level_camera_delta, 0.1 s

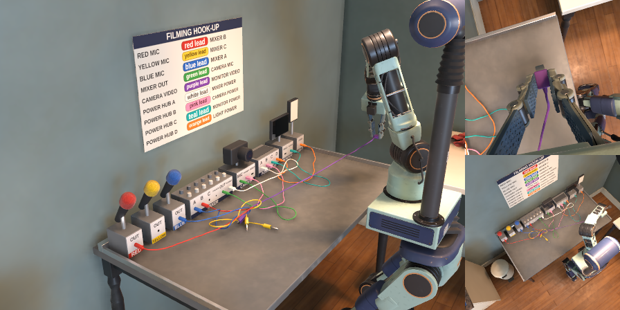R 572 667 1798, 20 93 30, 80 2 -60, 20. Base. Camera 899, -1 39 92, 100 3 0

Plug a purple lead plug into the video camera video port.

R505499504500500500480 B500500500
